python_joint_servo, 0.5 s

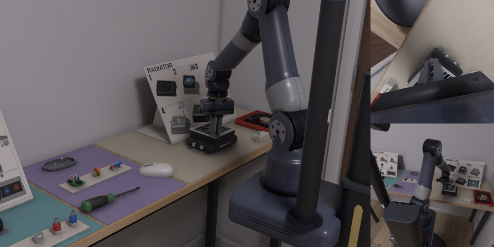R joints 23 31 103 0 47 -166, 413 -150 78, 0 0 -100, 60 80 0, 9. Torso joints 492. Base. Camera -453 1210 692, 56 -76 -34, -80 -60 3
arm.servo_j([0.400, 0.533, 1.792, -0.003, 0.820, -2.899])
arm.gripper.move(0.009)
torso.move(0.492)
base.move(0.000, 0.000, 0.000)

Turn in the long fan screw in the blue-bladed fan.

arm.servo_j([0.400, 0.535, 1.790, -0.002, 0.821, -2.574])
arm.gripper.move(0.000)
